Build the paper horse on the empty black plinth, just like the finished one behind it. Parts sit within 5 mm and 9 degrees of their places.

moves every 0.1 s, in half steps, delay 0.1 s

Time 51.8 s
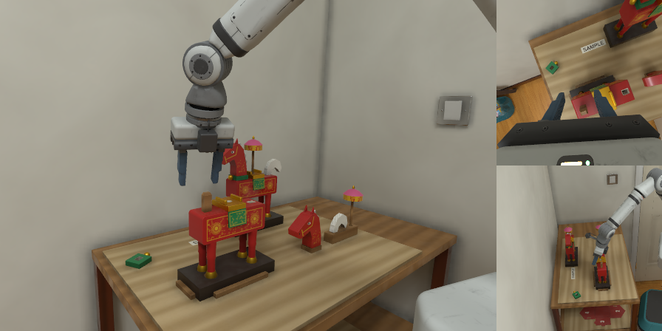C511 R472540407489595531595500532055e548437357

R432544515502536501500
R435546514502536501500
R437550512504534501500
R439554513504534501500
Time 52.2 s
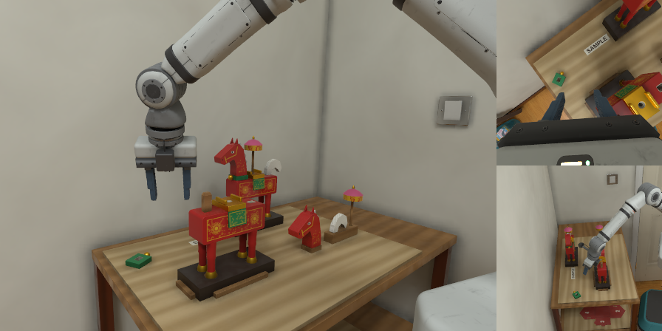C511 R458549410498594533600500506055e533453360

R441558514501534503500
R444564513502534501500
R448568512502534501500
R456572509502532501500
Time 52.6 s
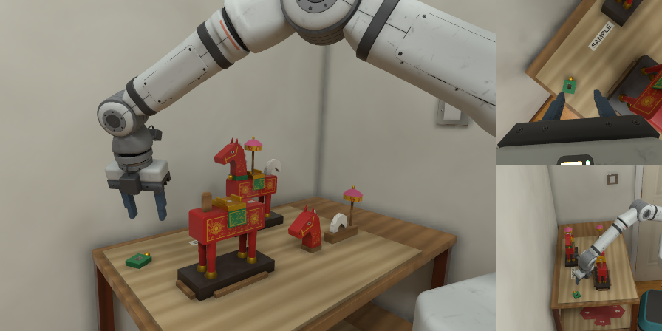C511 R445562413507594534598500480055e520475363

R466568506502526501500
R479554505502518501500
R491538501502512501500
R497520501
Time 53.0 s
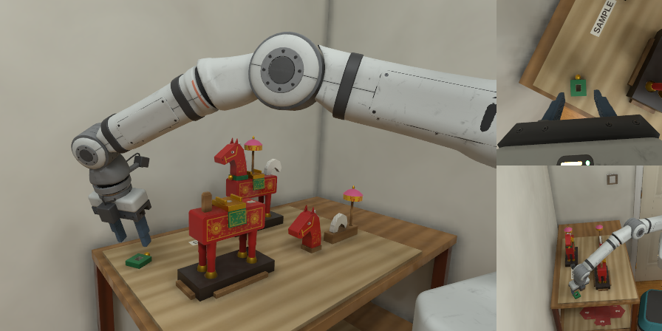C511 R439575414513594533593500463055e514493365

R500506500500502500500
hold
hold
R502514505500500500497
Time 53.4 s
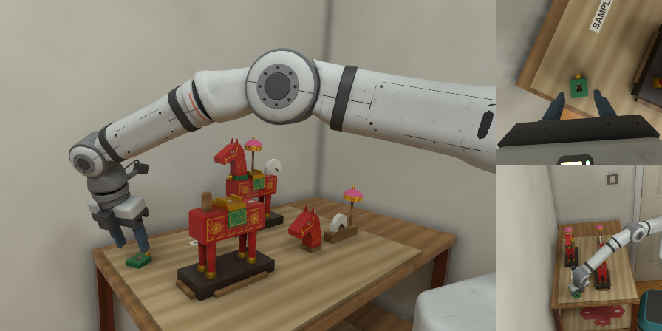C511 R439577414514594533592500461055e514494365

R505528510
R506534513
R506530511499500502497
R505526510
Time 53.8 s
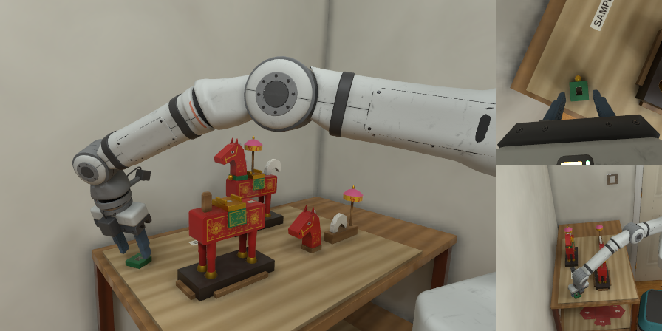C511 R439583416514594533592500461049e513497366

R503522508500500500497
R500514504
R500504500500500500497
hold
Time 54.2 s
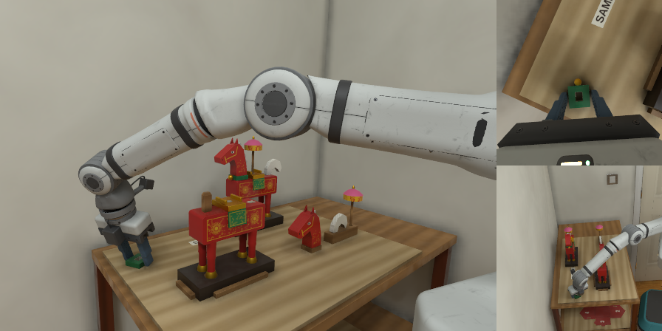C511 R440587418514594532592500461043e513500367

R500498500502500501497
hold
R500500500500500500497
hold
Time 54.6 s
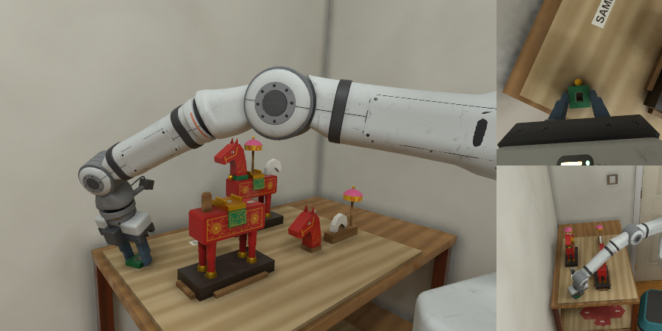C511 R440586418513593533592501461039e513499367

hold
hold
R501482498500492500500
R503464499500482500500
R505446498500466500500
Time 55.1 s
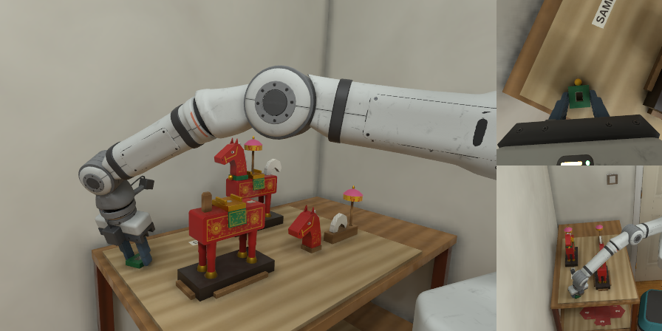C511 R440584418512593533594501465039e514494367

R510440495500452500500
R515436495500446500500
R518438492500444500500
R519444490500442500500
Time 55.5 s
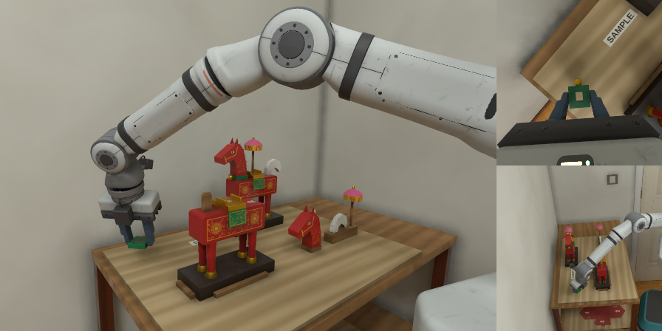C511 R442573417501593536600501494039e519478366

R521446489500442500500
R524448488500444500500
R526450489500444500500
R526452489499442497500
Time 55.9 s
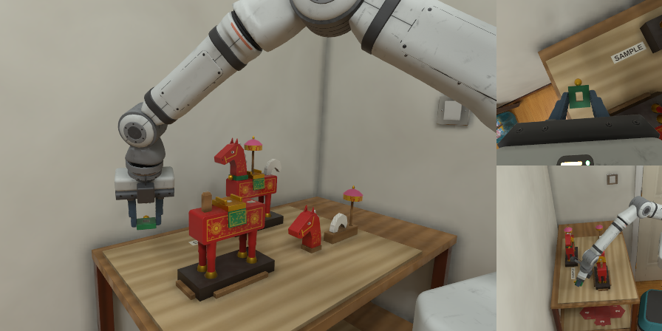C511 R447562415486593534593501536039e528460364

R525454486499442497500
R527454487500442500500
R527456485500442500500
R530456484500442500500
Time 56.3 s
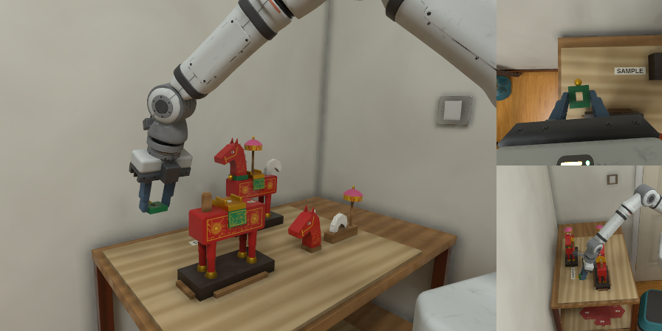C511 R452552412474593525570500572039e539448363

R530458484500442500500
R532458482500442500500
R534458483500442500500
R537458482500440500500
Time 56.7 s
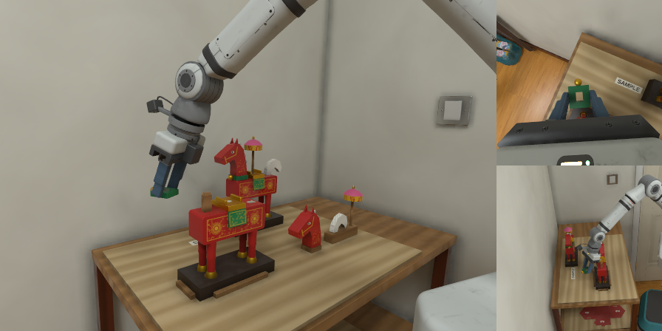C511 R460541408464593510529500596039e550438363

R539460481501440498500
R542462480501442498500
R545462479500442500500
R550468476500442500500
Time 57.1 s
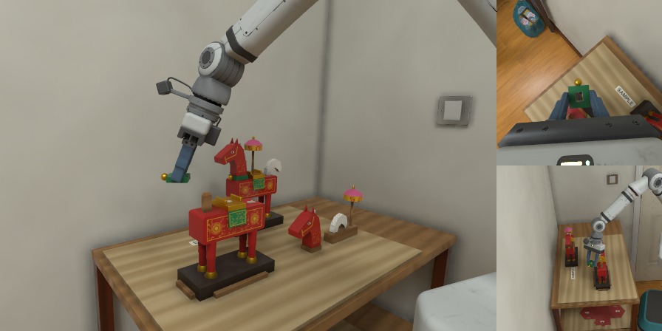C511 R468533403463593495486500599039e558432363

R554476476500442500500
R549498478498446499500
R541520483498454499500
R523534492501468498500
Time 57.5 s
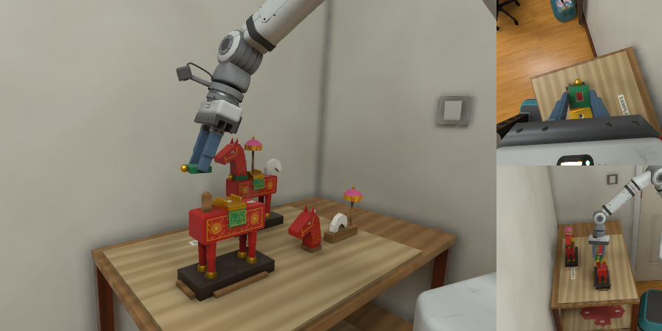C511 R478529399467593482451500587039e563430362

R508532497500482500500
R501520498500492500500
hold
hold
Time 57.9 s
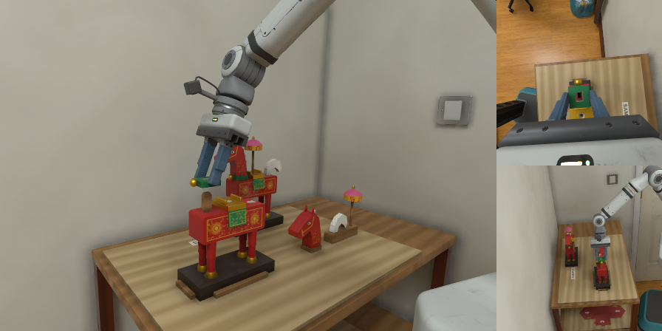C511 R481536397471593477437500578039e561432365

hold
R500506500
R502516501
R502524501
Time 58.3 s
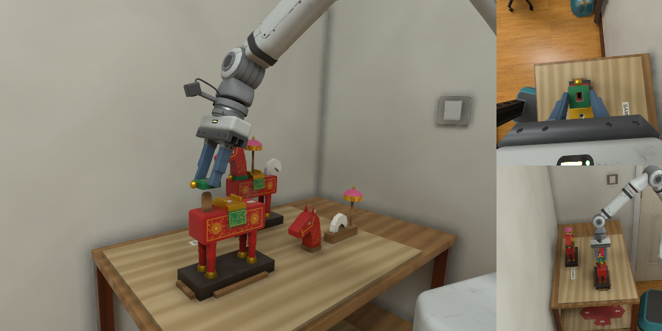C511 R481537397471593477438500578039e560432365

R500526500
R500528500
R500528500
R501528498
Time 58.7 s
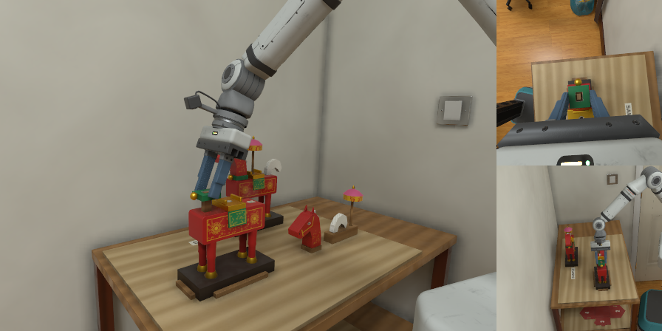C511 R481543398471593477438500578039e558434367

R501526498
R500522500
R500514500
R500506500
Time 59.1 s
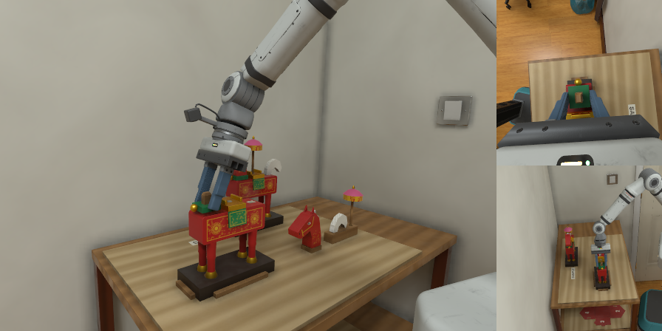C511 R481548398471593477438500578039e556436368

hold
hold
R500500500500500500513
hold
hold
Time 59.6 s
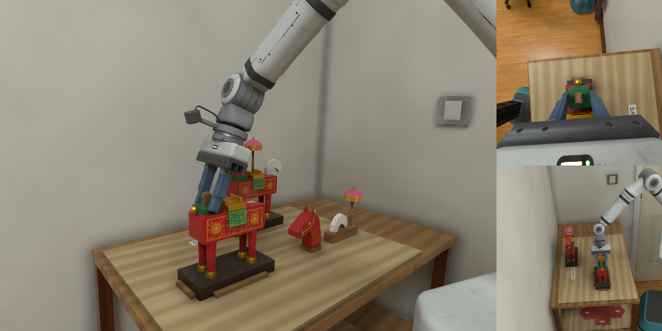C511 R481548397471593477438500578043e556436368

R500498500
hold
hold
hold
R507480505
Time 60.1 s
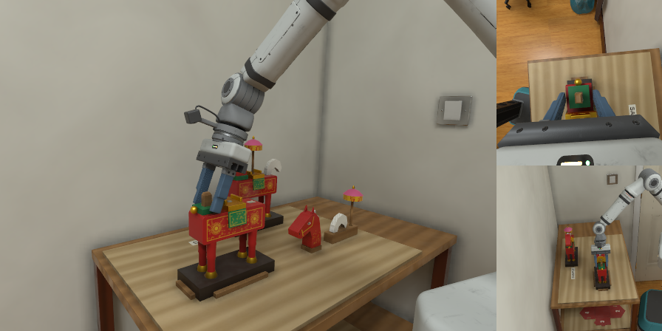C511 R481548398471593477438500578052e556436368

R513462511
R526452521
R540458530501500498497
R560470545
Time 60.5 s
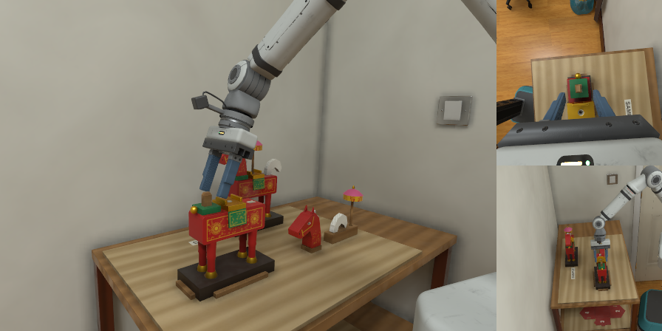C511 R486539402471593477438500578052e562432367

R579484556
R591498563503500499500
R593506566
R591510565501498496500
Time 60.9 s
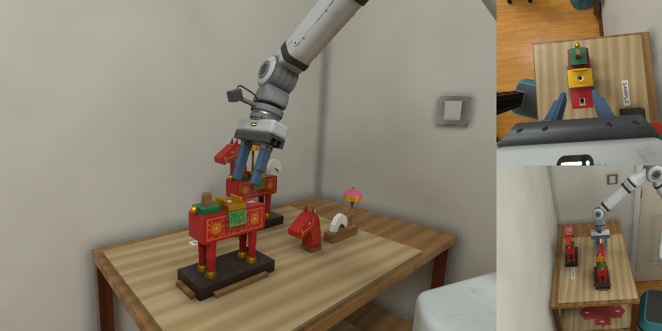C511 R504538414472593479438499578049e571430371

R591514565501498496500
R591518565
R591520565503500497500
R589524564
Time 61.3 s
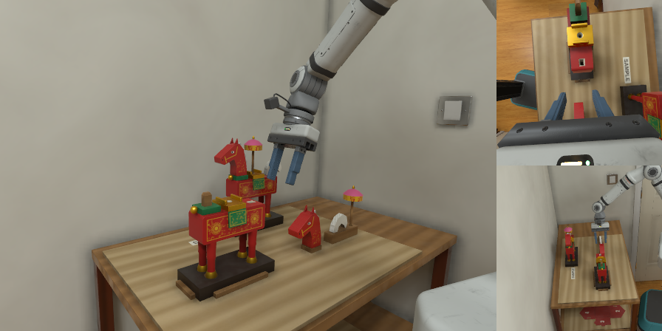C511 R524541428473594479437499578049e578430378

R586528561
R581530557501500496500
R572530551
R551528539
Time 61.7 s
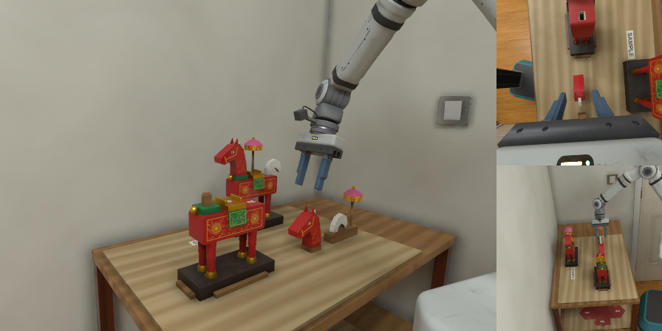C511 R542548440475595480437500578049e584434386

R534524524
R515514510
hold
hold
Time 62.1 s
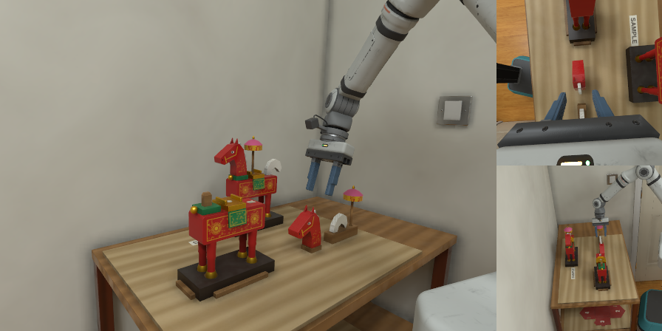C511 R546551444475595480437500578049e585436389

hold
hold
R495514496
R490532492500500500497
R485552490
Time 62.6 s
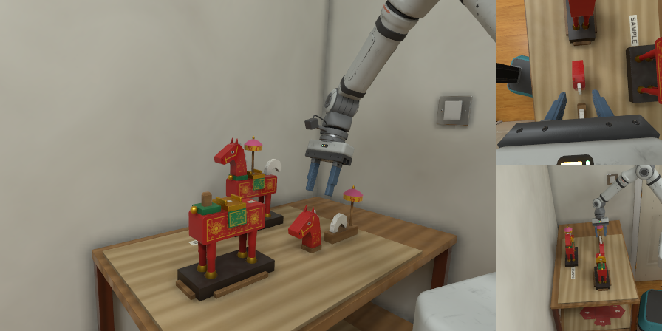C511 R546552443475595480437500578049e584436389

R483562487
R485564488502502501500
R487556489
R489544489500500500497
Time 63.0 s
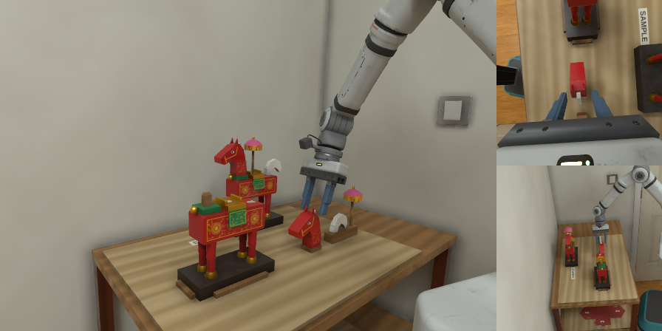C511 R542566441475595481438499578046e579442395

R490534492
R493528495500500500497
R494524493
R497514497500500500497
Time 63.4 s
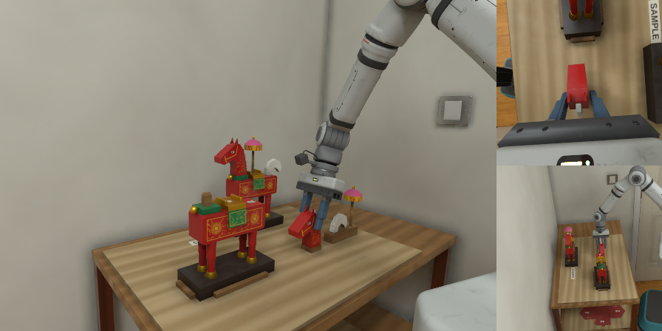C511 R540573439475595481437500578040e577446398

hold
R500498500502500501497
hold
R501500498500500500497
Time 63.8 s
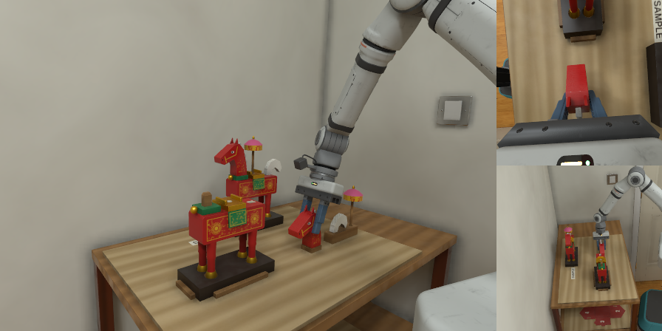C511 R540575439475595481437499578034e577446398

hold
R500500500500500500497
hold
R500500500
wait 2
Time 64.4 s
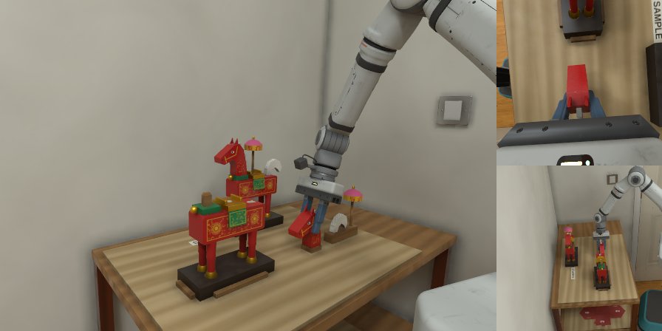C511 R540575439475595481437499578031e577446398

R500482500
R500462500
R498444499
R493436495
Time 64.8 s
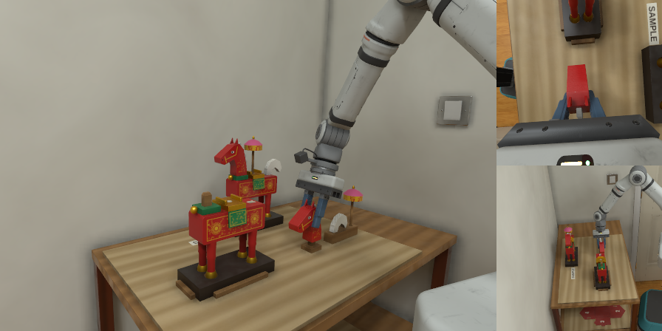C511 R540568439475595481437499578031e578442395

R480426486
R463420473
R449420461
R438426455
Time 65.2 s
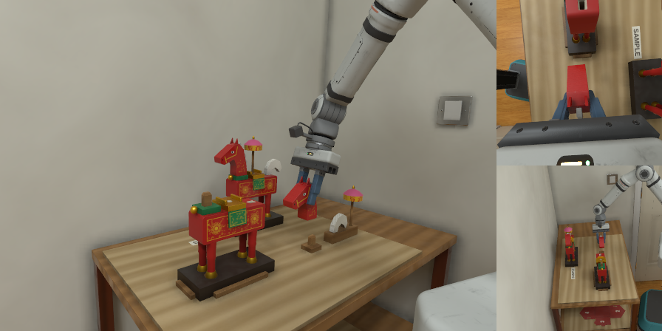C511 R533551434475595481437499578031e579434384

R433434451
R429440449
R426444448
R425446445
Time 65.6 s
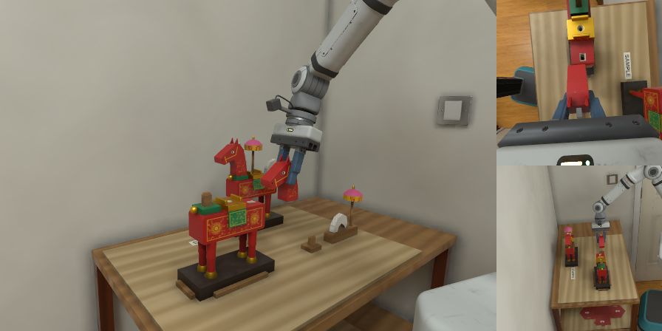C511 R517538423475595481437499578031e576429373

R423450445
R423454443497500501500
R421458444
R419462443
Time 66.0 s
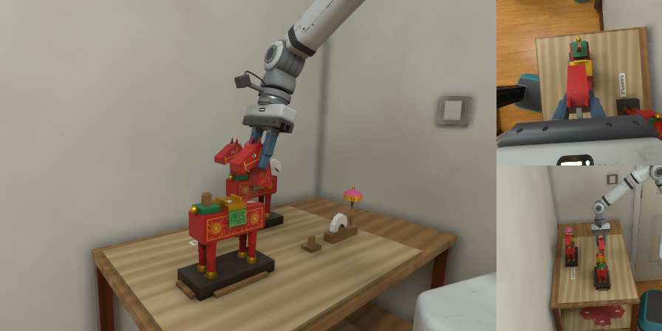C511 R501528411475595480437500578031e572427366

R418468441
R418474441
R426486446
R438500455
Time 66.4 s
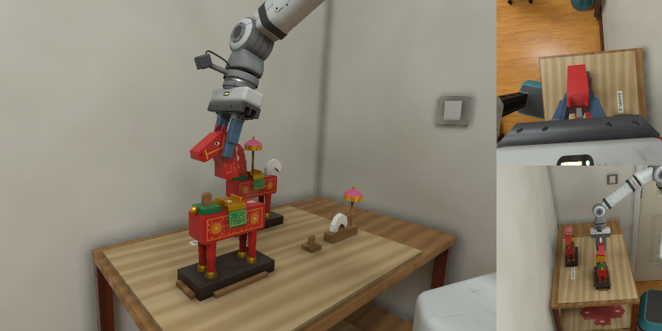C511 R485523400475595480437500578031e567428362

R461516472
R482524487
R495518496
hold
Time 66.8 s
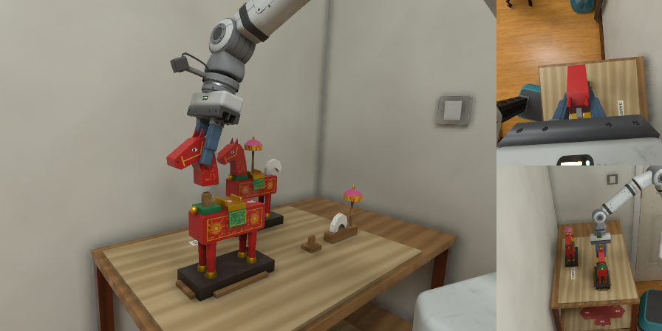C511 R478526395475595480437500578031e562430361

hold
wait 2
R500508500
R502516501
R502524501
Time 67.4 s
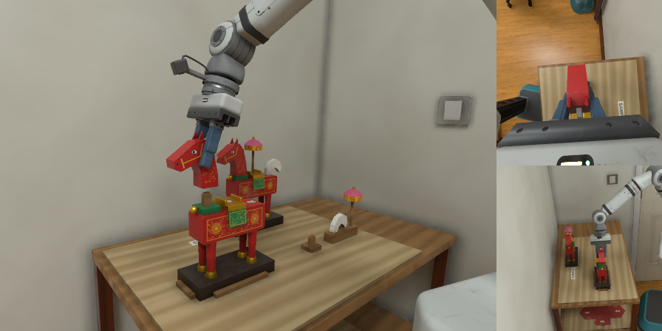C511 R478527395475595480437500578031e561430361

R500526500
R500528500
R500528500
R500522500
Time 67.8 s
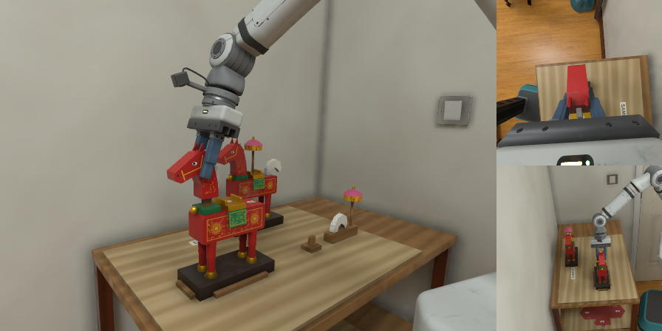C511 R478533395475595480437500578031e560432362

R500514500
hold
hold
R500500500
